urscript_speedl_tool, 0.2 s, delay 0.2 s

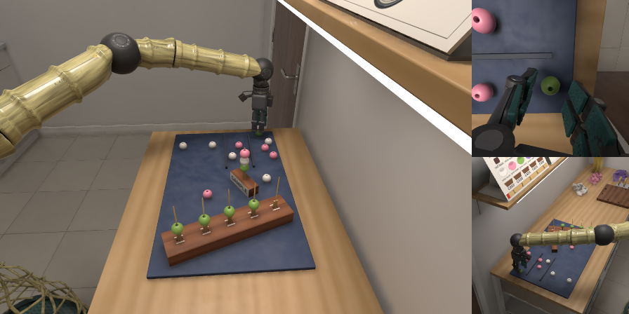R 97 580 1012, 0 100 0, 24 0 97, 46. Base. Camera 647, 0 59 80, 100 0 0

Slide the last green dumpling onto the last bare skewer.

speedl(in_tool([-0.001, 0.002, 0.064, 0.00, 0.05, 0.00]), a=5)
rq_move(150)
set_base([0.000, 0.000, 0.00])
